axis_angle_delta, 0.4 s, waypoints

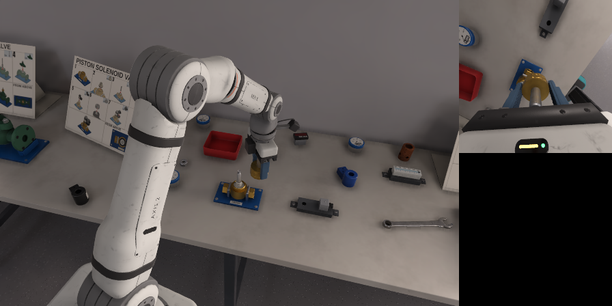R 561 -98 166, 1 0 -100, -76 -65 0, 53. Base. Camera -113 -298 849, 68 30 -67, 41 -91 1

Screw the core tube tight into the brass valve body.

position: 0.7 6.9 -0.7; rotation: 0.03 0.01 1.00 6.4; gripper: 4.3
base: 0.0 0.0 0.0
